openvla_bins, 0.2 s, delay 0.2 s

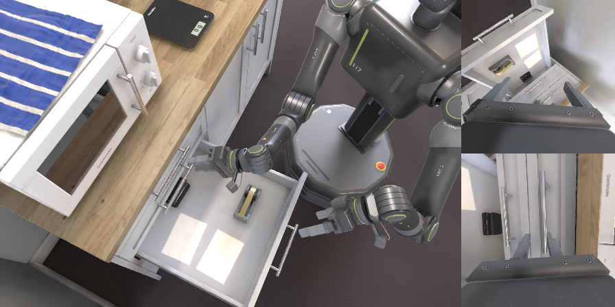R -107 34 1023, -90 8 44, -41 -51 -76, 34. L 220 186 891, -71 35 61, -57 23 -79, 110. Camera 1276, 1 -42 -91

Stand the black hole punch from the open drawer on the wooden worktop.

127 134 141 128 128 128 78 128 134 141 128 128 128 255
